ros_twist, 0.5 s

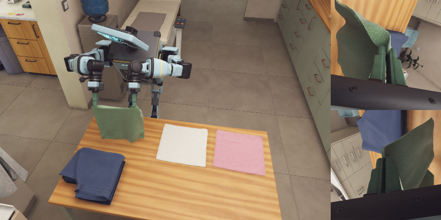R 673 -71 1121, 62 8 -78, -78 -10 -62, 3. L 645 145 1123, 62 9 -78, 77 11 63, 4. Base. Camera 1586 494 2033, -71 -13 -69, -18 98 0

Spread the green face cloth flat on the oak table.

right_twist: {linear: {x: 0.081, y: 0.037, z: -0.003}, angular: {x: 0.03, y: -0.22, z: -0.14}}
right_gripper: {position: 0.001}
left_twist: {linear: {x: 0.112, y: 0.049, z: -0.003}, angular: {x: 0.03, y: -0.21, z: -0.14}}
left_gripper: {position: 0.000}
cmd_vel: {linear: {x: 0.000, y: 0.000}, angular: {z: 0.000}}
